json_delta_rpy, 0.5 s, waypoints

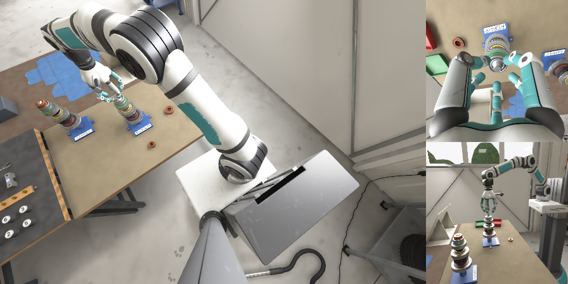R 631 287 1085, 0 0 -100, 87 49 0, 49, tips 0 -32 148, 31 -10 148, 19 26 148, -20 27 148, -32 -10 148. Base. Camera -8 158 1644, 32 -21 -92, -53 -85 0

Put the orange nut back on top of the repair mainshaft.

{"arm": {"position": {"x": -102.0, "y": -4.9, "z": -0.2}, "rotation": {"roll": 0.0, "pitch": -0.1, "yaw": 33.6}, "grip": 0.36, "thumb": {"thumb_x": 0.0, "thumb_y": -3.9, "thumb_z": -1.2}, "index": {"index_x": 3.6, "index_y": -0.5, "index_z": -1.2}, "middle": {"middle_x": 1.5, "middle_y": 3.3, "middle_z": -1.2}, "ring": {"ring_x": -1.6, "ring_y": 2.5, "ring_z": -1.2}, "little": {"little_x": -2.1, "little_y": -0.1, "little_z": -1.4}}, "base": {"forward": -0.1, "left": 0.0, "turn_left": 0.0}}
